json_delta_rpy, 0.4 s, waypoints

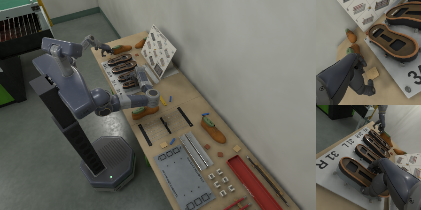R 485 60 908, 0 -1 -100, 23 97 -1, 54, tips 16 13 124, 21 80 126, 4 82 126, -13 83 122, -27 89 109. L 543 545 870, 1 -1 -100, -93 36 -1, 29, tips 16 -16 107, 16 -77 107, 6 -44 74, -10 -40 66, -22 -39 60. Base. Camera -151 -968 2129, 40 47 -79, 74 -67 -2

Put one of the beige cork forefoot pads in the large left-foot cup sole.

{"right": {"position": {"x": -0.1, "y": -0.1, "z": 0.4}, "grip": 0.41, "thumb": {"thumb_x": 0.8, "thumb_y": 15.1, "thumb_z": -1.9}, "index": {"index_x": -0.4, "index_y": -9.8, "index_z": -0.9}, "middle": {"middle_x": 0.0, "middle_y": -4.5, "middle_z": -1.2}, "ring": {"ring_x": 0.0, "ring_y": -0.5, "ring_z": -0.1}, "little": {"little_x": -0.5, "little_y": 0.0, "little_z": 0.4}}, "left": {"position": {"x": -0.2, "y": -0.5, "z": -25.7}, "rotation": {"roll": 0.0, "pitch": -0.8, "yaw": -0.1}, "thumb": {"thumb_x": 0.0, "thumb_y": 0.3, "thumb_z": -0.6}, "index": {"index_x": -0.2, "index_y": -0.1, "index_z": 0.0}, "middle": {"middle_x": -0.2, "middle_y": 0.0, "middle_z": -0.2}, "ring": {"ring_x": 0.1, "ring_y": -0.2, "ring_z": -0.3}, "little": {"little_x": 0.5, "little_y": -0.3, "little_z": 0.7}}, "base": {"forward": 0.1, "left": 0.2, "turn_left": 0.0}}
